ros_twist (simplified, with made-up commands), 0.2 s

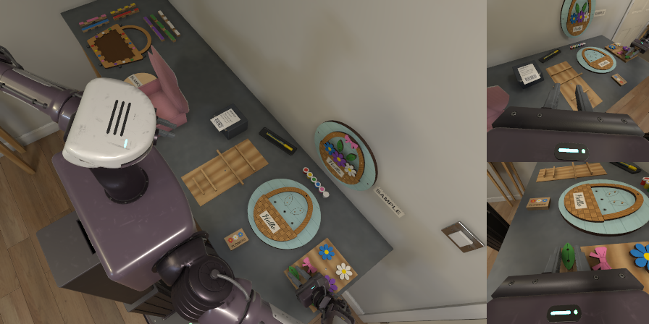R 369 -303 894, 0 81 -59, 100 0 0, 26. L 265 338 1108, 69 -51 -52, -59 -81 0, 30. Base. Camera 74 -308 2063, 30 36 -88, 81 -58 4

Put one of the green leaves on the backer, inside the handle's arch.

right_twist: {linear: {x: 0.048, y: 0.068, z: 0.094}, angular: {x: 0.00, y: 0.00, z: -0.34}}
right_gripper: {position: 0.013}
left_twist: {linear: {x: 0.000, y: 0.000, z: 0.000}, angular: {x: 0.00, y: 0.00, z: 0.00}}
left_gripper: {position: 0.030}
cmd_vel: {linear: {x: 0.000, y: 0.000}, angular: {z: 0.00}}
